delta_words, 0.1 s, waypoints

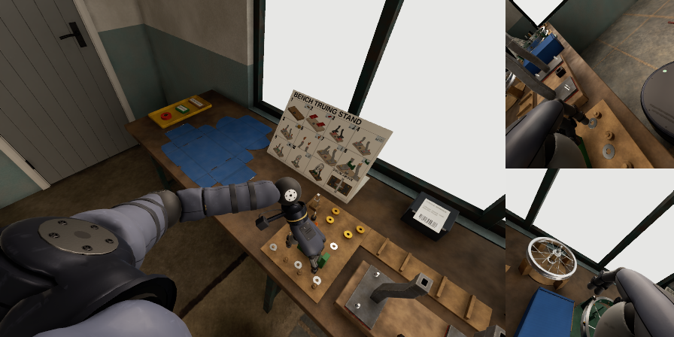R 574 382 -161, 17 98 11, 83 -21 51, 85, tips 15 -3 124, 23 97 125, 6 97 125, -10 40 66, -22 39 59. L 142 647 272, 0 100 0, -63 0 78, 57, tips 15 3 125, 15 -94 125, 6 -44 74, -10 -41 65, -21 -39 60. Base. Head 34 45. Camera 707, 0 71 70, 100 0 0

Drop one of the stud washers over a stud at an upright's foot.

R right 0 open 1i500500500m500500500r500500500l500501499 L right 1 down 29 tipaway 0 close 15t500489494i500512489m500500501r500500500l500500500 B500500501
